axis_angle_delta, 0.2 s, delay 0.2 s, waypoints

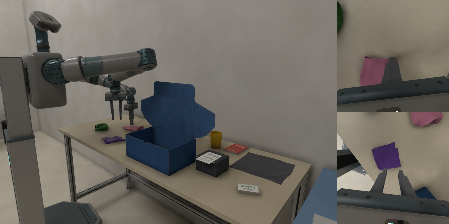R 410 -140 161, 0 0 -100, 86 -50 0, 37. L 657 111 25, 1 0 -100, 92 40 1, 0. Base. Camera -204 -1446 528, 61 76 -23, 78 -62 0

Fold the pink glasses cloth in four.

right position: 0.0 0.0 0.0; rotation: 0.05 -0.88 0.47 0.3
left position: 0.2 0.0 3.4; rotation: 0.00 0.01 1.00 16.6; gripper: 2.5
